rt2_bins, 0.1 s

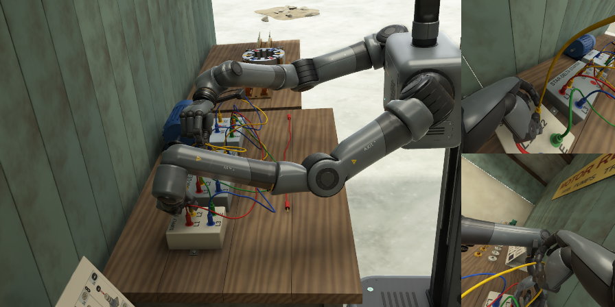R 625 250 244, 0 60 -80, 25 78 58, 0, tips 17 40 107, 24 49 108, 6 45 63, -14 43 56. L 668 269 84, -43 -49 -76, -87 45 20, 1, tips 13 -34 107, 25 -59 109, 6 -44 71, -13 -41 63. Base. Camera 358 1354 814, 15 -87 -47, -99 -12 -10

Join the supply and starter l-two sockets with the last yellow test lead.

0 128 128 128 128 128 128 255 128 128 128 128 128 128 128 128 128 128 128 128 128 128 129 129 127 128 235 130 128 129 128 129 128 128 128 128 128 128 128 128 128 128
